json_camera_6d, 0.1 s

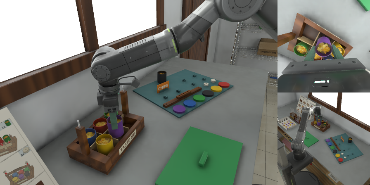R -88 100 684, 5 88 48, 12 47 -87, 55. Base. Camera 526, -5 -88 -48
{"arm": {"position": [-0.088, 0.100, 0.684], "rotation": [0.991, -0.107, 0.083, 0.124, 0.470, -0.874], "gripper": 0.055}, "base": [0.000, 0.000, 0.000]}

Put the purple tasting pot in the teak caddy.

{"arm": {"position": [-0.086, 0.121, 0.696], "rotation": [0.991, -0.104, 0.084, 0.124, 0.470, -0.874], "gripper": 0.051}, "base": [0.000, 0.000, 0.000]}
